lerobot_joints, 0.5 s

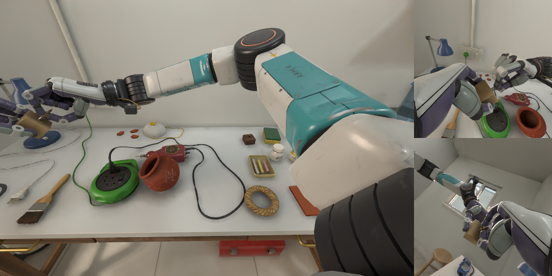R joints 115 44 -120 86 39 43 62, 622 -38 1034, 18 81 -55, 17 52 83, 0, tips 14 38 104, 21 56 103, 7 32 70, -8 29 64, -17 31 56. L joints 114 37 -103 88 -56 33 -147, 626 -18 1023, -23 -68 -70, -94 34 -2, 39, tips 16 -18 122, 21 -73 123, 4 -71 123, -12 -65 119, -28 -67 108. Torso joints 283. Camera 139 -63 1205, 57 -59 -58, -72 -70 0
{"right_j1.pos": 114.8, "right_j2.pos": 43.6, "right_j3.pos": -120.4, "right_j4.pos": 86.1, "right_j5.pos": 39.5, "right_j6.pos": 43.1, "right_j7.pos": 62.2, "right_grip.pos": 0, "right_thumb_x.pos": 14.5, "right_thumb_y.pos": 37.6, "right_thumb_z.pos": 103.8, "right_index_x.pos": 21.0, "right_index_y.pos": 56.4, "right_index_z.pos": 103.3, "right_middle_x.pos": 6.8, "right_middle_y.pos": 32.2, "right_middle_z.pos": 69.5, "right_ring_x.pos": -7.7, "right_ring_y.pos": 29.0, "right_ring_z.pos": 63.9, "right_little_x.pos": -17.2, "right_little_y.pos": 30.8, "right_little_z.pos": 56.3, "left_j1.pos": 114.3, "left_j2.pos": 36.8, "left_j3.pos": -103.2, "left_j4.pos": 87.8, "left_j5.pos": -55.8, "left_j6.pos": 32.9, "left_j7.pos": -146.6, "left_grip.pos": 42, "left_thumb_x.pos": 16.0, "left_thumb_y.pos": -18.1, "left_thumb_z.pos": 122.2, "left_index_x.pos": 21.3, "left_index_y.pos": -72.7, "left_index_z.pos": 123.2, "left_middle_x.pos": 4.2, "left_middle_y.pos": -71.4, "left_middle_z.pos": 122.9, "left_ring_x.pos": -12.1, "left_ring_y.pos": -64.8, "left_ring_z.pos": 119.4, "left_little_x.pos": -27.8, "left_little_y.pos": -66.9, "left_little_z.pos": 107.8, "t1.pos": 282.6}

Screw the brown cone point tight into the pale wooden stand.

{"right_j1.pos": 114.9, "right_j2.pos": 44.1, "right_j3.pos": -120.1, "right_j4.pos": 87.3, "right_j5.pos": 40.3, "right_j6.pos": 41.5, "right_j7.pos": 62.3, "right_grip.pos": 0, "right_thumb_x.pos": 22.5, "right_thumb_y.pos": 48.6, "right_thumb_z.pos": 96.7, "right_index_x.pos": 21.3, "right_index_y.pos": 44.8, "right_index_z.pos": 95.5, "right_middle_x.pos": 6.8, "right_middle_y.pos": 32.1, "right_middle_z.pos": 69.3, "right_ring_x.pos": -7.9, "right_ring_y.pos": 29.2, "right_ring_z.pos": 62.8, "right_little_x.pos": -16.7, "right_little_y.pos": 30.7, "right_little_z.pos": 56.8, "left_j1.pos": 114.4, "left_j2.pos": 36.8, "left_j3.pos": -103.3, "left_j4.pos": 88.0, "left_j5.pos": -56.0, "left_j6.pos": 32.7, "left_j7.pos": -146.4, "left_grip.pos": 26, "left_thumb_x.pos": 19.7, "left_thumb_y.pos": -56.2, "left_thumb_z.pos": 108.2, "left_index_x.pos": 20.6, "left_index_y.pos": -48.8, "left_index_z.pos": 117.3, "left_middle_x.pos": 4.5, "left_middle_y.pos": -58.6, "left_middle_z.pos": 118.7, "left_ring_x.pos": -12.2, "left_ring_y.pos": -64.8, "left_ring_z.pos": 119.4, "left_little_x.pos": -27.8, "left_little_y.pos": -66.3, "left_little_z.pos": 107.6, "t1.pos": 282.7}
